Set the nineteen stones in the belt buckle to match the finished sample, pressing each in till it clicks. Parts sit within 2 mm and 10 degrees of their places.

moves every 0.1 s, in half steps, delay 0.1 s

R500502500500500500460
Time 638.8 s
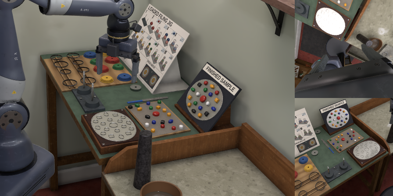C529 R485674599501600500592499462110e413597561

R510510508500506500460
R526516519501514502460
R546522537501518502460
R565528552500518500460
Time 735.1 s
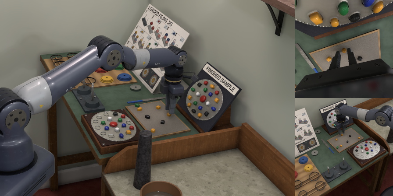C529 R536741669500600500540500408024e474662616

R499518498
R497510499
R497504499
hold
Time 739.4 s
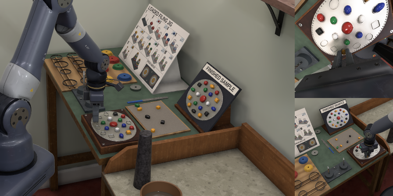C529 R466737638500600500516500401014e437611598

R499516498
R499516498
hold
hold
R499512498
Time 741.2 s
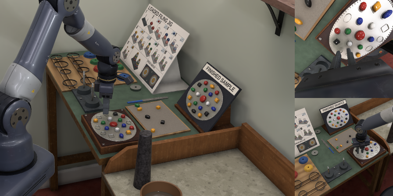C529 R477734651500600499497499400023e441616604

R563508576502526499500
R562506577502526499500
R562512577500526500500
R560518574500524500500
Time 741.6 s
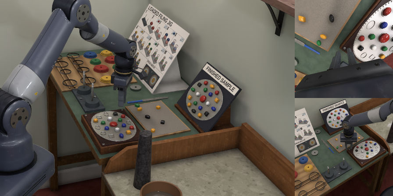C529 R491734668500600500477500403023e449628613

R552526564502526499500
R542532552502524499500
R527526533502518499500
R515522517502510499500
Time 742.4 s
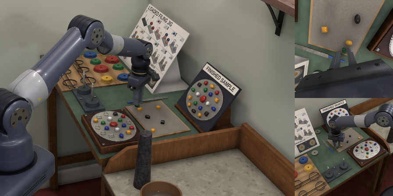C529 R505742684500600500455500411023e458648624

R499500498
hold
R499498498
R499496498
R499496498
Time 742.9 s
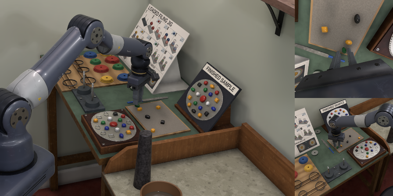C529 R504741684500600500455500411023e458648624

hold
hold
R501510497
R501518497500502500500
R499518498
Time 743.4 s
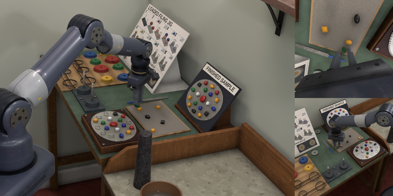C529 R504742684500600500455500411023e458648624

R499510498
hold
R499502498
R499502498500500500477
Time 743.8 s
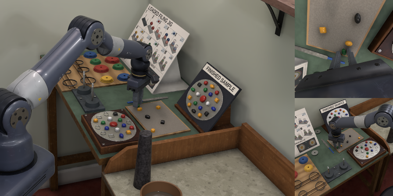C529 R504744684500600500454500411023e458649624

hold
hold
hold
R499498498
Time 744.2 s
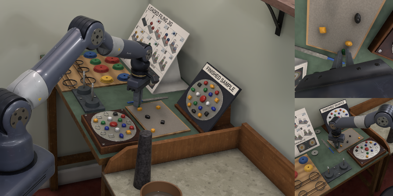C529 R504744684500600500454500411012e458649624

R499484498
R498470497500502500500
R488462484500514500500
R474462469500526500500
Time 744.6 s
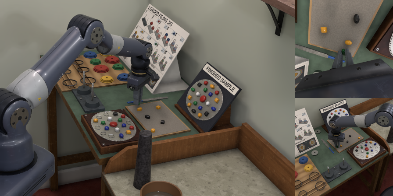C529 R504741684500600500454500411012e457647624

R456464452500532500500
R443472439498534501500
R439484432498534501500
R437494428498534501500
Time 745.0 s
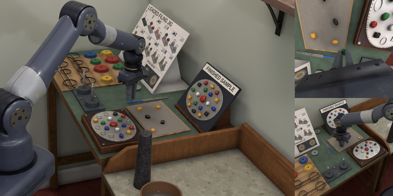C529 R496734674500600500435500424012e451633617

R437498428500534500500
R441500431500534500500
R448502438498534501500
R458506451498532501500
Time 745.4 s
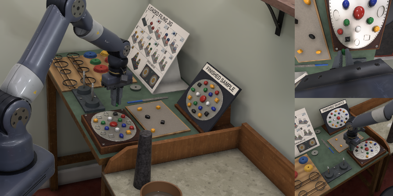C529 R482733660500600500418500443012e444620608

R471512468500524500500
R483518480500514500500
R492514491
hold
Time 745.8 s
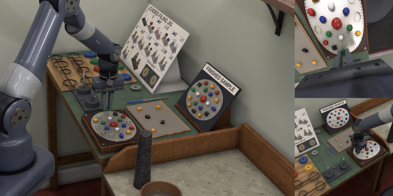C529 R475734652500600500409500459012e440616604

hold
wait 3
R501510497
R501512497
R499510498500502500500
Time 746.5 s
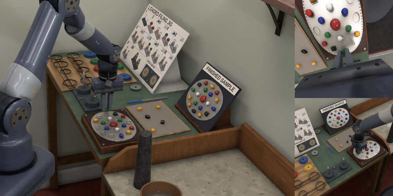C529 R475734652500600500409500459012e440616604

R500508500
hold
hold
R499512498
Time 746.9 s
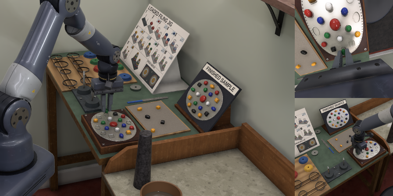C529 R475735652500600500408500460012e441617605

R499518498500498500500
R499520498
R501520497
R501520497
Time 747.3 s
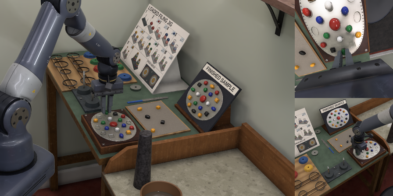C529 R475737652500600500409500459012e441618606

R499516498
hold
R500516500
hold
hold
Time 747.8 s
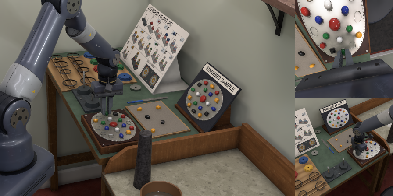C529 R475738652500600500409500459012e442618606

R499512498
R499510498500500500515
R499508498500500500506
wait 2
R502504499
R502492499
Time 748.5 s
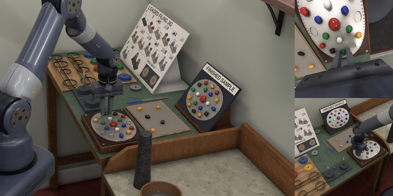C529 R475738652500600500409500459018e442618606

R504482500500498500500
R522486505500486500500
R547496511500474500500
R569504516500468500500
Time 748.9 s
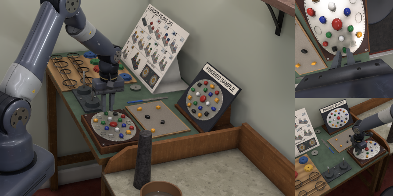C529 R477734653500600500411500455018e442617605

R581506521500466500505
R585508520500466500500
R586510522502466499500
R584514521502468499500
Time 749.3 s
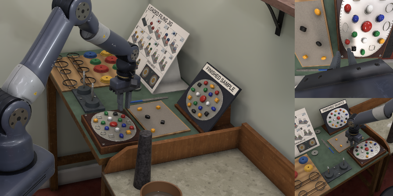C529 R494734657500600499425499434023e450624608

R578520520500468500500
R566528516500466500500
R548534510502468499500
R529530505502476499500
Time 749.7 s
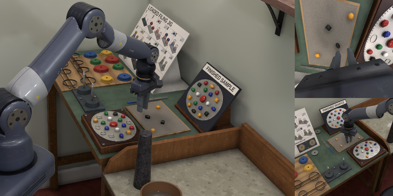C529 R511737661500600499443499418023e460635611

R515518505502486499500
R506510501
hold
hold
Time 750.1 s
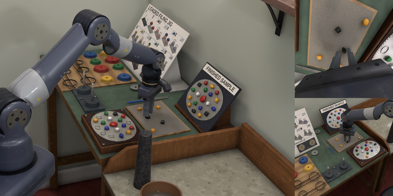C529 R515742662500600500454500411023e463640613

hold
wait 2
R497498499
R497496499
hold
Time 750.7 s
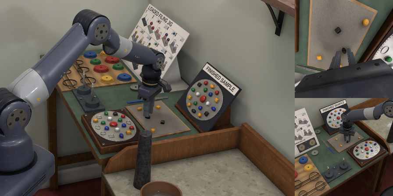C529 R515742662500600500454500411023e463639613

R499500498
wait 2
R499510498
R499518498
R499516498
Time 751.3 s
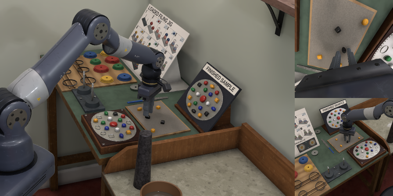C529 R515742662500600500454500411023e463639613

R499510498
hold
hold
R500500500500500500477
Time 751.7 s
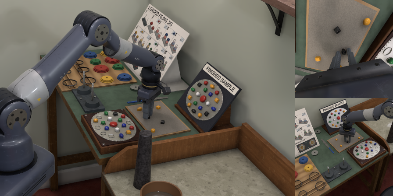C529 R515744662500600500454500411023e464641613

hold
hold
hold
R499500498
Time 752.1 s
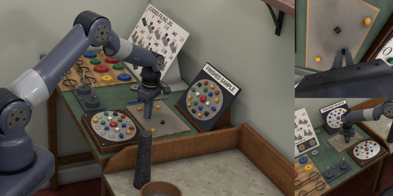C529 R515744662500600500454500411012e464641613

R499486498
R495470496500502500500
R482458485500512500500
R466458472500522500500
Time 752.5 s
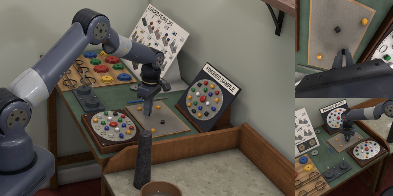C529 R514740662500600500452500412012e463639612

R448464457500528500500
R431476446500528500500
R423486440500528500500
R423494437498528501500
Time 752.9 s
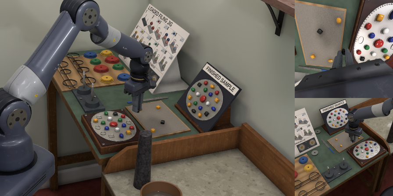C529 R502733652500600501435501424012e455626606

R423500437498528501500
R423500440498528501500
R422506438498528501500
R424506439500528500500
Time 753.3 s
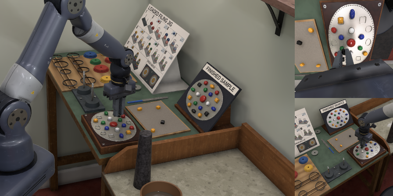C529 R485732639500600500421500439012e445615598

R433508445500528500500
R444510455500526500500
R461516470498520501500
R477518481498512501500
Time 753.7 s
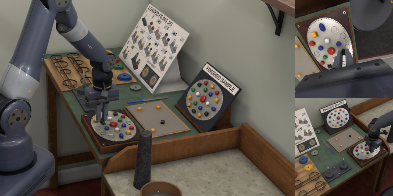C529 R471733628501600500410501456012e437608591

hold
R498508497
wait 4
R502510499
R502512499
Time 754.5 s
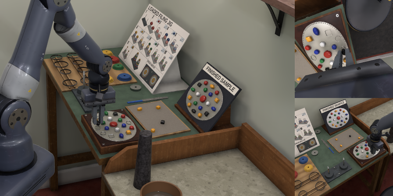C529 R469734627500600499409500459012e436608591

hold
hold
hold
R500514500500502500500
R500522500
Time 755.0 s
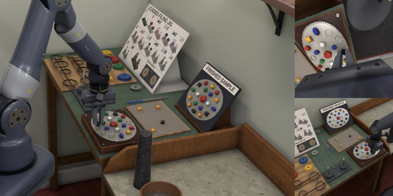C529 R469735627500600499409500459012e437608591

R500524500
R499520498
R499518498
R499518498
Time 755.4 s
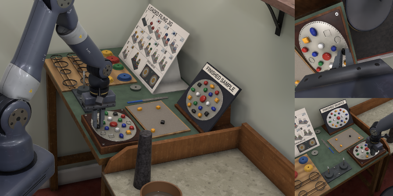C529 R469738627500600499408500460012e438610593

R502518499
hold
hold
R499514498
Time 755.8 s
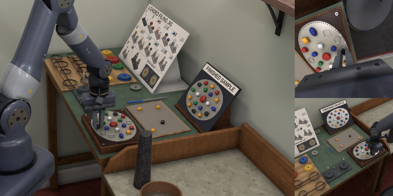C529 R469738627500600500408500460012e439610593

R499510498500500500515
R499510498500500500506
hold
hold
R500504500
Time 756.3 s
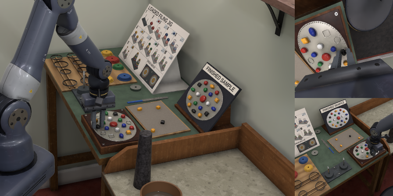C529 R469738627500600500408500460018e439610593

R500492500
R505482504
R524486523500494500500
R546496544501488502500
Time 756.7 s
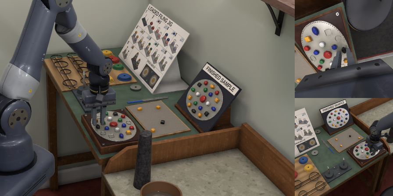C529 R470735628500600500409500459018e437609592

R564504562501486502500
R572506571500486500505
R577508575500484500500
R577508575502484499500
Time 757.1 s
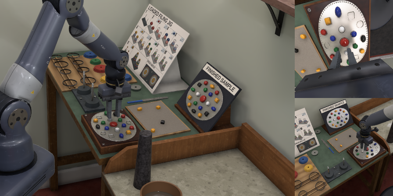C529 R484734642499600500413499450023e444614598

R576508573502486499500
R575508576502486499500
R575510576502486499500
R577512575502486499500
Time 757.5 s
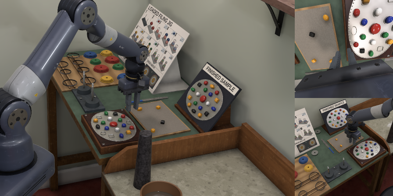C529 R501734658499600500419499441023e453626608

R576516573500486500500
R576522573500486500500
R567526567501486497500
R558524556502486496500
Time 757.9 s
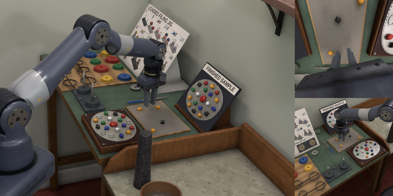C529 R518738674499600499426498433023e463645617

R541518540503488498500
R524516523
R511510510502498499500
hold
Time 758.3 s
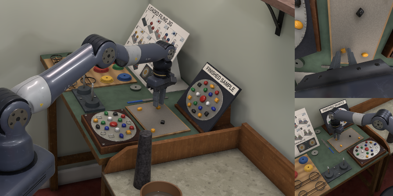C529 R526742682500600500431500428023e468663623

R500498500
hold
R500502500
R500508500
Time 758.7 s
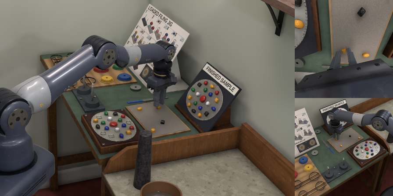C529 R526742682500600500431500428023e469665623

R500514500
R497514499
R499510498
R499504498
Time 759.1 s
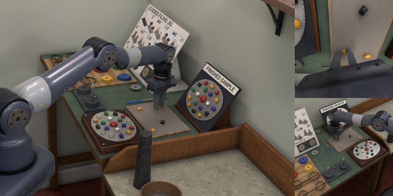C529 R526744682500600500431500428023e469666623

hold
R499500498500500500477
hold
hold
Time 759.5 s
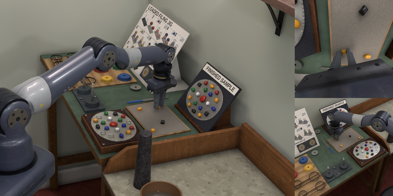C529 R526744682500600500431500428016e469666623

hold
R499498498
R499486498
R496472498500498500500
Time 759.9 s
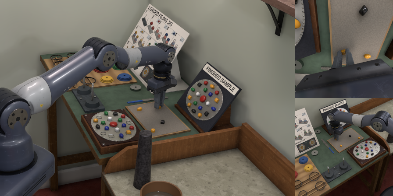C529 R526744682500600500431500428014e469666623

R481468488500484500500
R464474475500470500500
R447476464500464500500
R435478456500462500500
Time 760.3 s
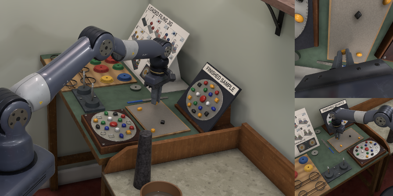C529 R521737679500600500443500418014e466656621

R427482451500462500500
R427488451498464501500
R428492453498464501500
R427494451500462500500
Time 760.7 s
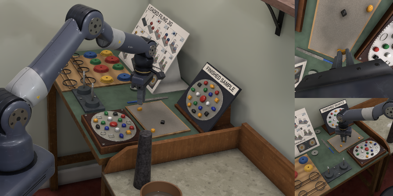C529 R506734669500600500468500405014e458637615

R427498451500462500500
R430500452499464503500
R430500452499464503500
R430500452500462500500
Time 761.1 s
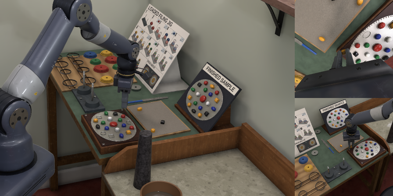C529 R490733659500600500495500400014e449624609

R427500451500462500500
R434500454498464501500
R444506462500464500500
R452512468500464500500
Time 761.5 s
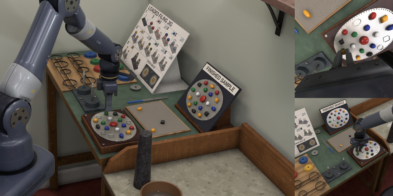C529 R475733649500600500524500403014e441615603

R469514477498474501500
R483516487498484501500
hold
hold
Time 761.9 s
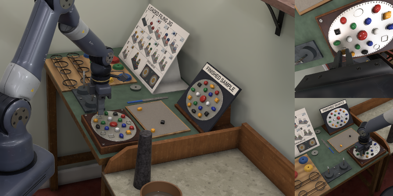C529 R469735646500600499540499409014e437613601

hold
R502514499
R502522499
R500524500
R499520498
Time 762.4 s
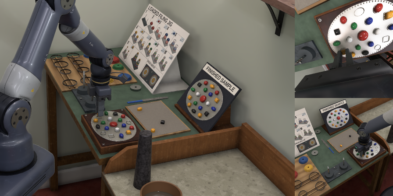C529 R469736646500600499540499408014e438614602

R499518498
R502518499
hold
hold
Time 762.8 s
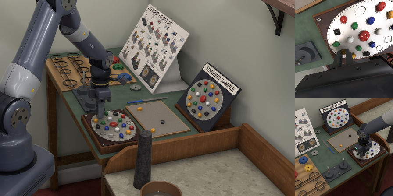C529 R469738646500600500540500408014e439615603

hold
R500514500
R499510498500500500515
R499510498500500500505
R500506500
R500492500
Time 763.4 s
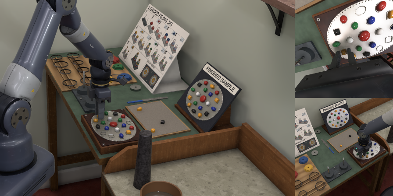C529 R469738646500600499540500408023e439615603

R504482502
R524486516502498499500
R545496535502494499500
R562504551500492500500
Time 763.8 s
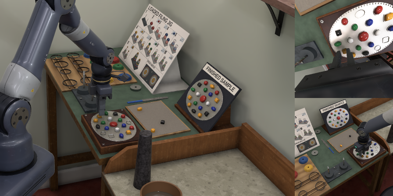C529 R471734647500600500541500409019e438614602

R575506560500490500505
R578508562500490500500
R577508563500492500500
R577512563500492500500
